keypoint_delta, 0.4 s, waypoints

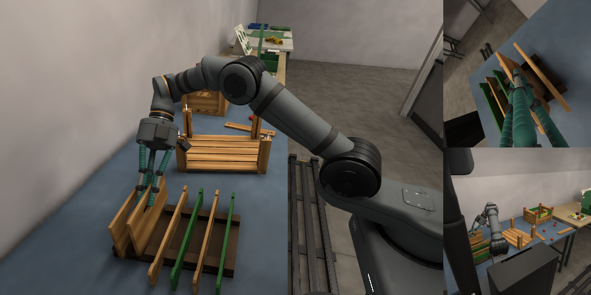R -174 436 400, -11 69 -72, -99 1 16, 14. Base. Camera 1361, 2 56 83, 100 -3 0

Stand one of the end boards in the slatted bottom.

R522382536446499508475499512
